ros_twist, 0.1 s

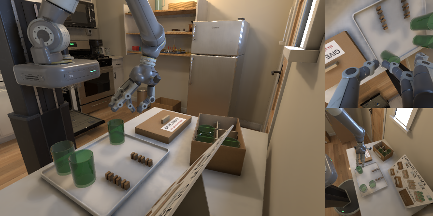R 419 31 161, -17 -21 -96, -63 -73 27, 6, tips 0 -11 175, 30 104 173, 0 18 178, -30 98 175. Base. Camera 729 -565 421, -30 88 -36, 94 33 1

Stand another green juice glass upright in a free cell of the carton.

twist: {linear: {x: -0.154, y: -0.038, z: -0.038}, angular: {x: 0.05, y: 0.01, z: 0.07}}
gripper: {position: 0.005}
thumb: {thumb_x: 0.000, thumb_y: 0.000, thumb_z: 0.000}
index: {index_x: 0.000, index_y: 0.000, index_z: 0.000}
middle: {middle_x: 0.000, middle_y: 0.000, middle_z: 0.000}
ring: {ring_x: 0.000, ring_y: 0.000, ring_z: 0.000}
cmd_vel: {linear: {x: 0.000, y: 0.000}, angular: {z: 0.00}}
